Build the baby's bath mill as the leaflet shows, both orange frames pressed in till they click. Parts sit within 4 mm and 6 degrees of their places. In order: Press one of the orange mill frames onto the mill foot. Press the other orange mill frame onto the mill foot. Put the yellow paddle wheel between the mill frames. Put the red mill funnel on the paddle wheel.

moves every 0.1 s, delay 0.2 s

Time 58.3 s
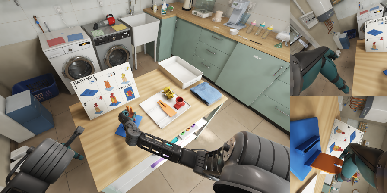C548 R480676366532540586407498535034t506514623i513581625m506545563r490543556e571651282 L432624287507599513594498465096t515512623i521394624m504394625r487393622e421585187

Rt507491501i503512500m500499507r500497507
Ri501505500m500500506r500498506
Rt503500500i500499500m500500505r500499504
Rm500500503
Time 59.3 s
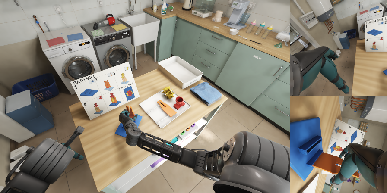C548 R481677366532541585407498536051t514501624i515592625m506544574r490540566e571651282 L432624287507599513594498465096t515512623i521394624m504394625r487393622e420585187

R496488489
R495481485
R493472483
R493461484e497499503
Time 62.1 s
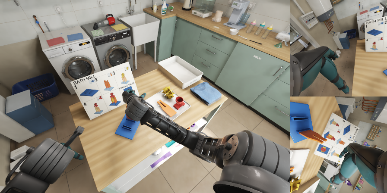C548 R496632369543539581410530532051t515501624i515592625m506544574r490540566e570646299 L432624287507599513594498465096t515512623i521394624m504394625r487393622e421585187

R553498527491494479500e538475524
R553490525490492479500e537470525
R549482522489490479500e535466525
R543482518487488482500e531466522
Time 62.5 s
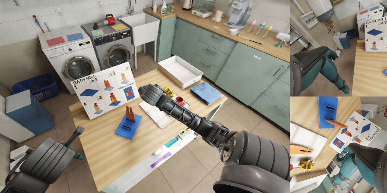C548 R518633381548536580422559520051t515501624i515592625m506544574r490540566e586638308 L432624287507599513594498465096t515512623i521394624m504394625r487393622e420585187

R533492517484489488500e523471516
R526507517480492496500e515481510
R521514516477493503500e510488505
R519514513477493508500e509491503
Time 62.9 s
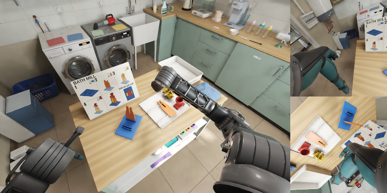C548 R533628388544540581435576498051t515501624i515592625m506544574r490540566e599625316 L432624287507599513594498465096t515512623i521394624m504394625r487393622e420585187

R517508511479493512500e509491502
R514503510481494514500e508491502
R512497508484493516500e508491502
R509493506486493518500e508492500
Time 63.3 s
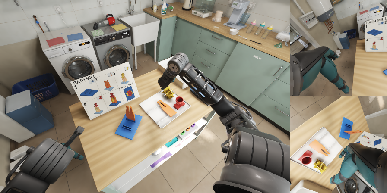C548 R542634393528570566429561465051t515501624i515592625m506544574r490540566e603620318 L432624287507599513594498465096t515512623i521394624m504394625r487393622e421585187

R507491503489493518500e509493499
R505488502492493518500e509493498
R504487501494494518500e509495497
R503485502495495518500e508495497
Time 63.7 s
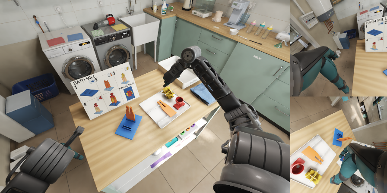C548 R544631395502585553421534448051t515501624i515592625m506544574r490540566e606616318 L432624287507599513594498465096t515512623i521394624m504394625r487393622e420585187

R503484502497496516500e508495497
R504484502498497514500e507495498
R504486502499498511500e505497498
R503488502499499509500e503498499
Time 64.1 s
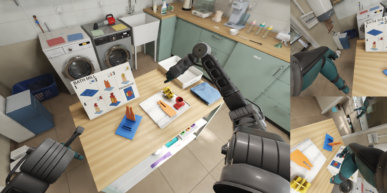C548 R545625395477585547420511441051t515501624i515592625m506544574r490540566e610614317 L432624287507599513594498465096t515512623i521394624m504394625r487393622e421585187

R502491502500499507500e503498499
R501495501500499504500e502498499
hold
hold
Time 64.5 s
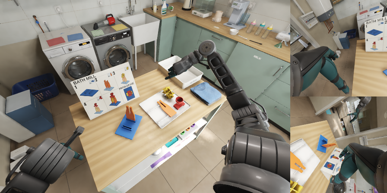C548 R546620396466582546420501440051t515501624i515592625m506544574r490540566e612613317 L432624287507599513594498465096t515512623i521394624m504394625r487393622e420585187

hold
hold
R500504500t500499500i500501500
R500510500
R499521500i500501500
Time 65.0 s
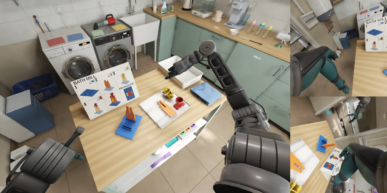C548 R545620396466582546420500439051t515501624i515592625m506544574r490540566e612613317 L432624287507599513594498465096t515512623i521394624m504394625r487393622e421585187

R499530500
R499542500500500501500
R499549500
R498555500e498514489
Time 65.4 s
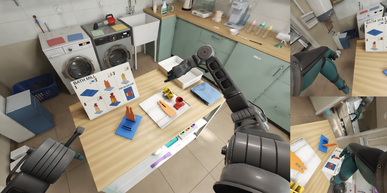C548 R545628396466582546420500439052t515501624i515593625m506544574r490540566e611616314 L432624287507599513594498465096t515512623i521394624m504394625r487393622e421585187

R498556501e497512491
R499556501
R499554500
R499552500
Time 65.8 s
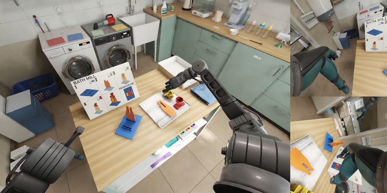C548 R545650396465582545421500439053t515501624i515593625m506544574r490540566e610621310 L432624287507599513594498465096t515512623i521394624m504394625r487393622e421585187

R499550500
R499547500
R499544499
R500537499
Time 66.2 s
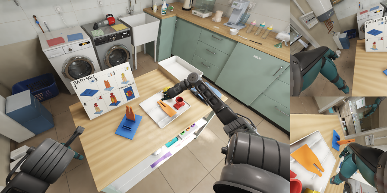C548 R544672397465582545421499439053t515501624i515593625m506544574r490540566e605627308 L432624287507599513594498465096t515512623i521394624m504394625r487393622e421585187

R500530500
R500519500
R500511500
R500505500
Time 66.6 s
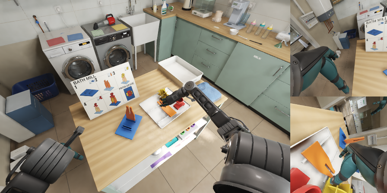C548 R544688396465582545421499439053t515501624i515593625m506544574r490540566e600631308 L432624287507599513594498465096t515512623i521394624m504394625r487393622e421585187

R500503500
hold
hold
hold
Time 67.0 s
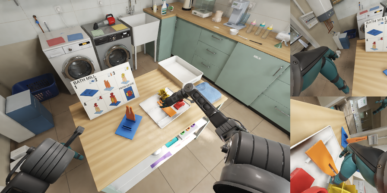C548 R544691397465582546421500439053t515501624i515593625m506544574r490540566e599631308 L432624287507599513594498465096t515512623i521394624m504394625r487393622e421585187

R500502501t500505500i500495500
R499506502
R498511504i500495500
R497515506t500504500i500495500
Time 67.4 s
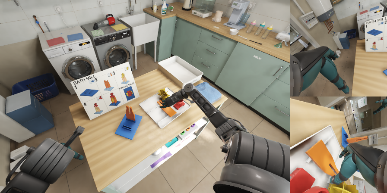C548 R544692397465582546421500439049t515503625i515590625m506544574r490540566e599631308 L432624287507599513594498465096t515512623i521394624m504394625r487393622e421585187

R497516506t500504500i500495500
R496514504t500504500i500495500
R497510503t500504500i500495500
R499507501t500504500i500495500
